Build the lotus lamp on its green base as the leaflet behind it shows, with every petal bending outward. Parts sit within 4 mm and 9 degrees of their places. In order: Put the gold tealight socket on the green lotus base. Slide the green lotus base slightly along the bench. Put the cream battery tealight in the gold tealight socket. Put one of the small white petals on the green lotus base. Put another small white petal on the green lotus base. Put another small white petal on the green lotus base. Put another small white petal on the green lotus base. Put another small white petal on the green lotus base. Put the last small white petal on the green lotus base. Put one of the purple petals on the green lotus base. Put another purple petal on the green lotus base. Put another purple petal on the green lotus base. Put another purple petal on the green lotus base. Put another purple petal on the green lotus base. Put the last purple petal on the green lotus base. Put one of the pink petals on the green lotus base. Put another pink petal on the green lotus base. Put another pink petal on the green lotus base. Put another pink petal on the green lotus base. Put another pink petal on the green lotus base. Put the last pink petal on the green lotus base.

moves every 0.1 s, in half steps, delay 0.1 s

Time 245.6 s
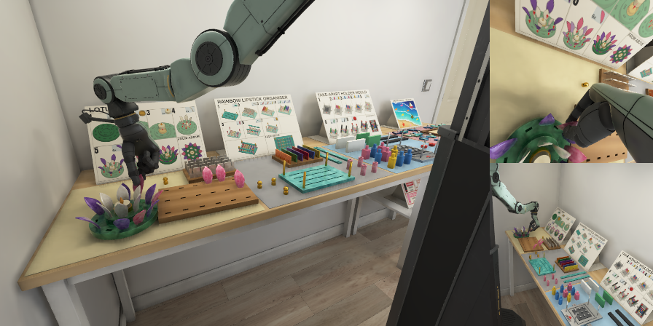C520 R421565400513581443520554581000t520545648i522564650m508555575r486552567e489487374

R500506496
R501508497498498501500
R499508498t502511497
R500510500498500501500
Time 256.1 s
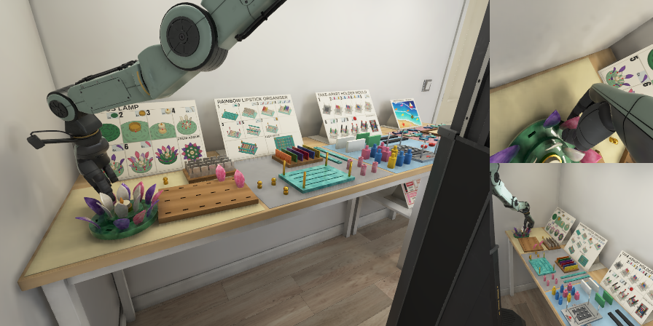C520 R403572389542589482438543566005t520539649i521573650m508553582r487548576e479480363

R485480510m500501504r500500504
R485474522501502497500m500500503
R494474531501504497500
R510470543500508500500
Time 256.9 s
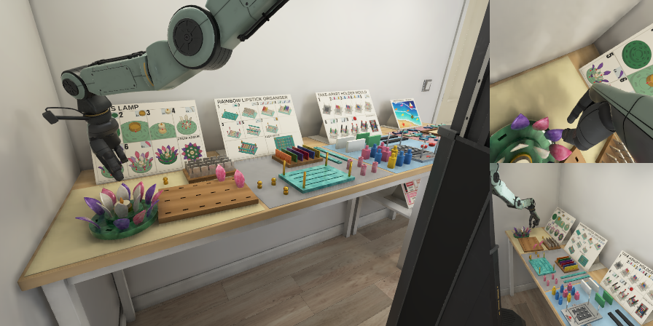C520 R408560405541588477447544572005t520539649i521573650m508553589r487548580e483482371

R559480541501512497500
R574482544501516497500
R590486549500518496500
R603494551500518496500
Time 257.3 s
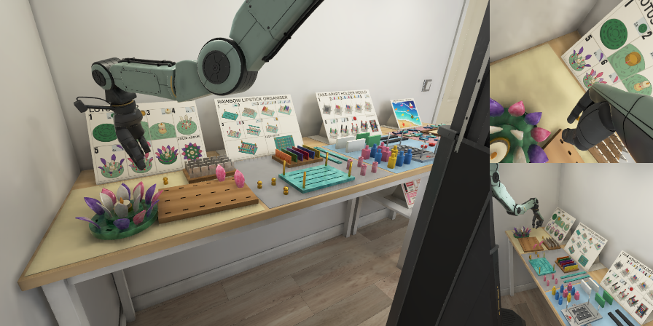C520 R424556415539588473456544578005t520539649i521573650m508553589r487548580e496494373

R610500552500518496500
R615508552500518496500
R614512550500520496500
R613518548500520496500
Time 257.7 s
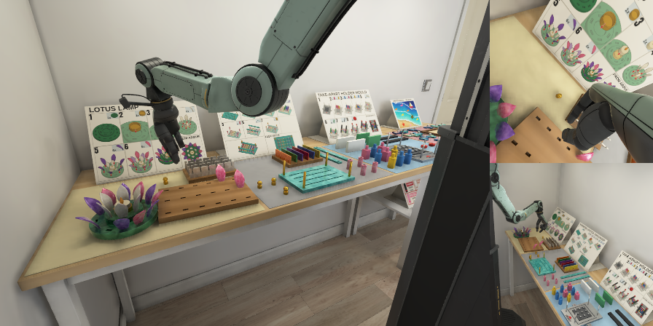C520 R448556426536588467468544584005t520539649i521573650m508553589r487548580e513504374

R612522546500520496500
R600526537500516496500
R580526525501512497500
R555524513501510497500
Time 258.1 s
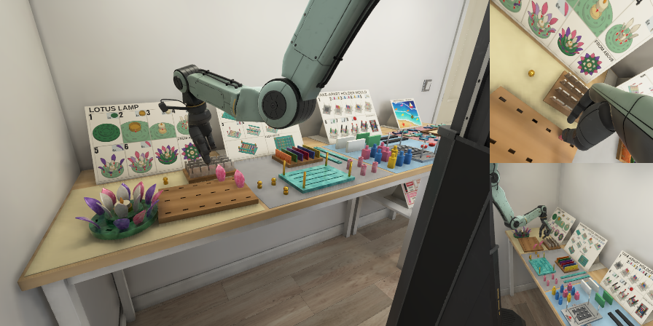C520 R470562434532587463480545587005t520539649i521573650m508553589r487548580e525510373

R535524501
R517520498
R506508499
hold
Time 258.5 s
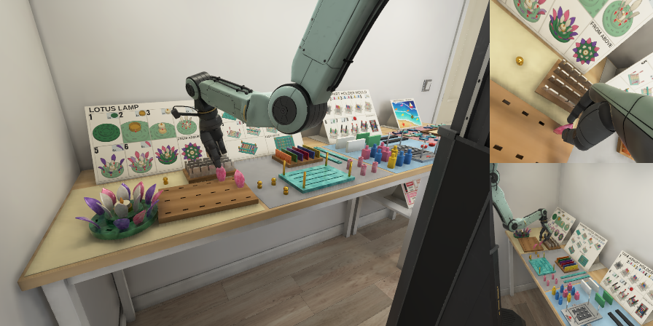C520 R475565434532587462482545588005t520539649i521573650m508553589r487548580e528511372

hold
R501502497
R503512494
R508522489
R511524487
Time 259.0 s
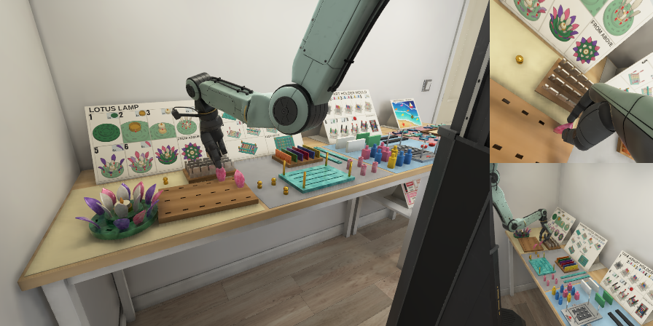C520 R476567433533587462482545588005t520539649i521573650m508553589r487548580e529512371

R509522488t500502500i500499500
R505514493t500505500i501496500
hold
Rt500505500i501496500
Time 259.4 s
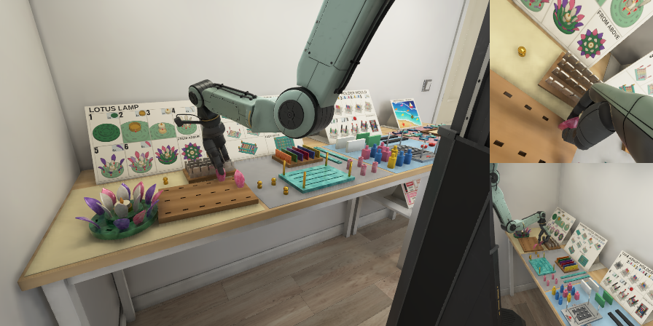C520 R477571431532587462482545588001t520542649i522571650m508553589r487548580e531513369

Rt500504500i500496500
Rt500504500i500496500
Ri500496500
Rt500503499i500498499
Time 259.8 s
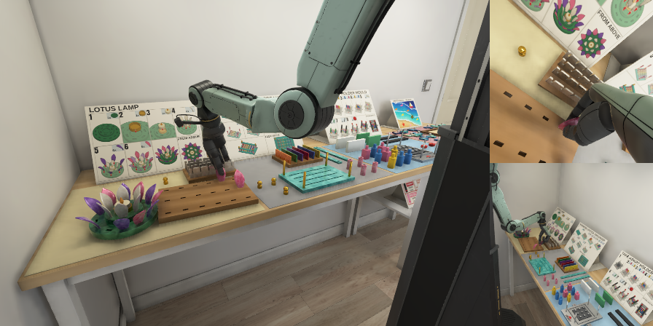C520 R477571431532587462482545588000t520546649i522568650m508553589r487548580e531513369

Rt500507497i501494497m500499497r500500497
Rt501510496i502491496m500500496r500500496
R500498500
R500484500m500500496r500500497
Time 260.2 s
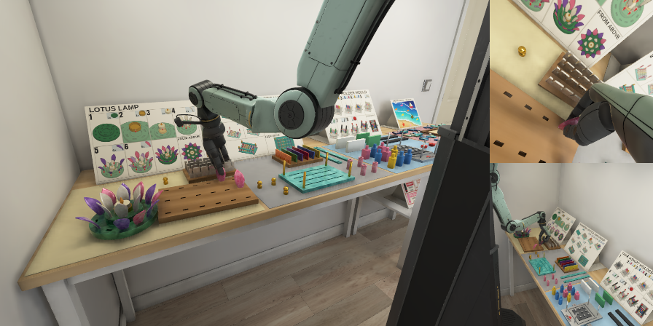C520 R477571431532587462482545588000t520547648i522567650m508553586r487548577e531513369

R497470499m500500496r500500497
R485462490500494500500r500500497
R469458476500484500500m500500496r500501497
R442462456498470501500m500500496r500501497
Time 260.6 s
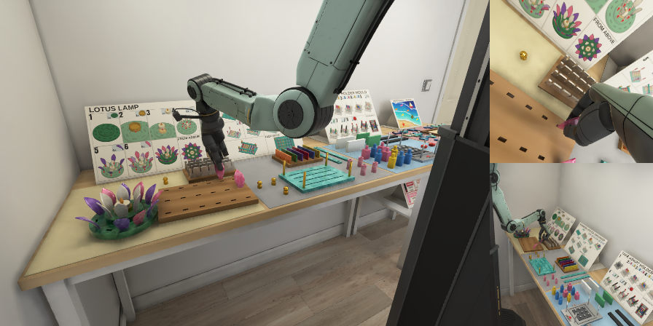C520 R475564430534587464479544587000t520547648i522567650m508553582r487549573e529512369

R418468437498458501500
R405472426498454501500m500500497r500501497
R402472421498452501500
R404472420496452502500m500501498r500501498
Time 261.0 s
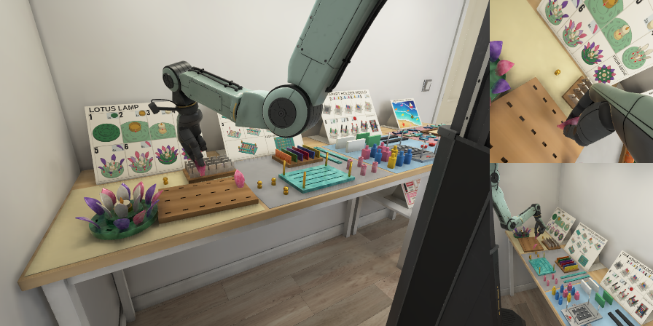C520 R457557416543587476452545576000t520547648i522567650m508553577r487550570e521510365

R404472420496454505500
R403474418496456505500r500501499
R405476417496456502500
R404478416496454502500
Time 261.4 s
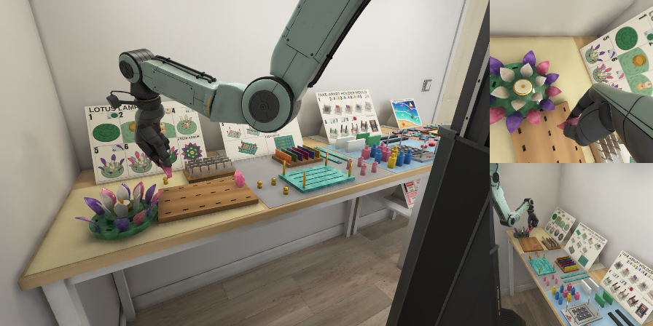C520 R436551399548587491428545553000t520547648i522567650m508554576r486551568e509505361

R404482416497452504500
R404492416498448505500
R407504416499444507500
R416524425501440506500
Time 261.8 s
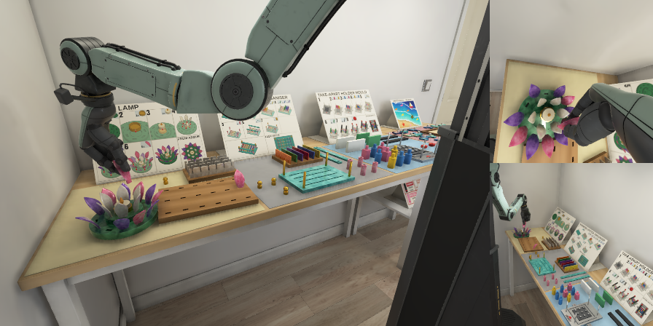C520 R414548380547588509413544521000t520547648i522567650m508554576r486551568e496497356

R430544438503438505500
R452558458504446503500
R472562474504458503500
R486552487502474504500
